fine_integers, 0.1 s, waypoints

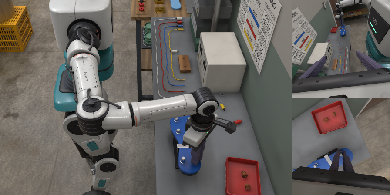R 402 -528 97, 3 -1 -100, -66 -75 -1, 14. L 318 175 361, 18 -73 -66, -98 -14 -11, 128. Base. Camera 185 -1132 956, 6 73 -69, 100 -8 0
40242,-52770,9727,-29341,11110,-416,1398,31846,17499,36140,18461,-16906,9477,12800,0,0,0

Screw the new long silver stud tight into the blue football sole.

39980,-52770,9732,-25712,17837,-213,5,31823,17400,36155,18460,-16912,9484,12800,58,2,2
